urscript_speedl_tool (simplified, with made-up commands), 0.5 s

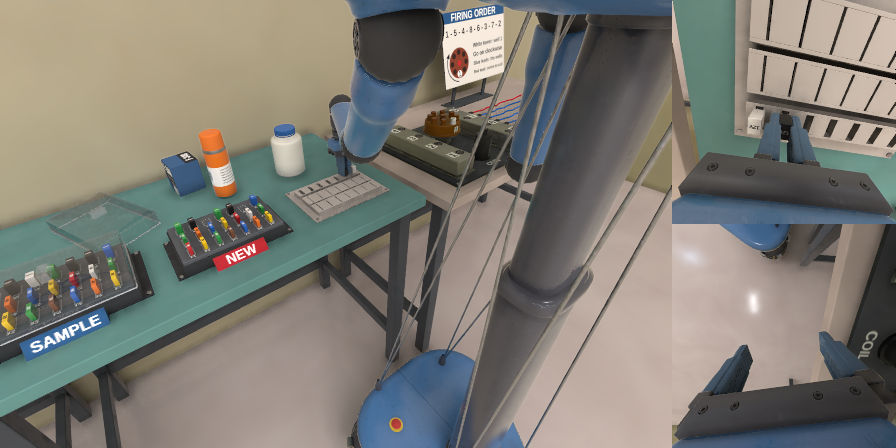R 636 568 1057, 0 100 0, -74 0 67, 94. L -6 576 1084, -1 100 0, -82 0 -57, 15. Base. Camera 614, -4 60 80, 100 6 0

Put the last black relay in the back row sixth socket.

right: speedl(in_tool([0.000, 0.000, 0.000, 0.00, 0.00, 0.00]), a=5)
right: rq_move(0)
left: speedl(in_tool([-0.001, 0.034, -0.101, 0.00, 0.00, 0.00]), a=5)
left: rq_move(255)
set_base([0.000, 0.000, 0.000])
